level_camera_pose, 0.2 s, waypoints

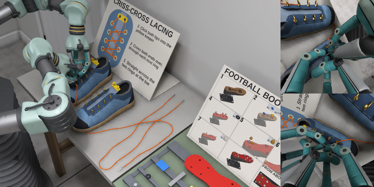R -260 883 1010, 33 83 45, -64 55 -54, 7, tips 0 24 113, 5 1 144, -6 1 144. L -247 877 1024, -5 89 -45, -68 -36 -64, 21, tips 0 -28 101, 12 -7 146, -12 -7 146. Base. Camera 1000, 0 70 72, 100 0 0
R435721503533583545436555446007t500500500i500500500m500500500 L438719506495589455432464436021t500500500i500500500m500500500 B500500500

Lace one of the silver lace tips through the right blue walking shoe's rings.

R430722505530586540435549442017i482497489m518497489 L438718510495589454430464438021t500500501
